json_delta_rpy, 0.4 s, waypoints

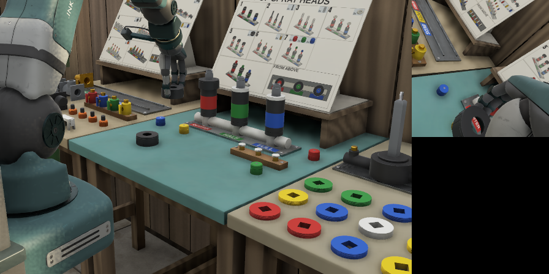R 631 183 132, 0 0 -100, 96 27 0, 48, tips 15 15 124, 24 78 126, 7 78 126. Base. Camera -337 -580 413, 78 53 -32, 57 -82 1

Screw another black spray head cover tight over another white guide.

{"arm": {"position": {"x": 63.3, "y": -71.6, "z": 43.0}, "rotation": {"roll": -0.3, "pitch": -0.4, "yaw": -7.4}, "grip": 0.35, "thumb": {"thumb_x": 1.1, "thumb_y": 20.4, "thumb_z": -3.2}, "index": {"index_x": -1.1, "index_y": -10.1, "index_z": -1.3}, "middle": {"middle_x": -0.1, "middle_y": -10.2, "middle_z": -2.2}}}
